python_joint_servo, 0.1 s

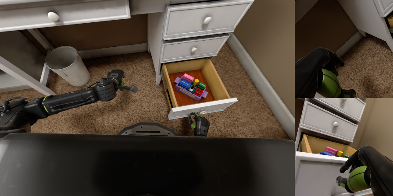R joints 5 54 -91 105 -73 -85 149, 284 -246 296, 69 13 -71, 70 -35 62, 2, tips 15 34 125, 16 58 126, 6 44 74, -10 40 66, -22 39 60. L joints 36 46 -72 124 0 -77 77, 432 144 404, 22 0 -98, -98 0 -22, 40, tips 15 -9 125, 15 -85 125, 6 -43 74, -10 -40 66, -21 -39 60. Torso joints 9. Base. Head 1 65. Camera 80 1 956, 43 1 -90, 2 -100 0
right.servo_j([0.094, 0.938, -1.583, 1.830, -1.275, -1.486, 2.594])
right.gripper.move(0.002)
right.move_thumb(0.015, 0.034, 0.125)
right.move_index(0.016, 0.058, 0.126)
right.move_middle(0.006, 0.044, 0.074)
right.move_ring(-0.010, 0.040, 0.066)
right.move_little(-0.022, 0.039, 0.060)
left.servo_j([0.626, 0.797, -1.248, 2.167, -0.002, -1.345, 1.351])
left.gripper.move(0.040)
left.move_thumb(0.015, -0.009, 0.125)
left.move_index(0.015, -0.085, 0.125)
left.move_middle(0.006, -0.043, 0.074)
left.move_ring(-0.010, -0.040, 0.066)
left.move_little(-0.021, -0.039, 0.060)
torso.move(0.009)
base.move(0.000, 0.000, 0.000)
head.move(0.023, 1.129)

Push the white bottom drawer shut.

right.servo_j([0.109, 0.933, -1.571, 1.829, -1.259, -1.468, 2.582])
right.gripper.move(0.000)
right.move_thumb(0.015, 0.039, 0.125)
right.move_index(0.016, 0.053, 0.125)
right.move_ring(-0.010, 0.040, 0.065)
right.move_little(-0.021, 0.039, 0.060)
left.move_index(0.015, -0.084, 0.125)
left.move_middle(0.006, -0.044, 0.074)
left.move_little(-0.021, -0.039, 0.059)
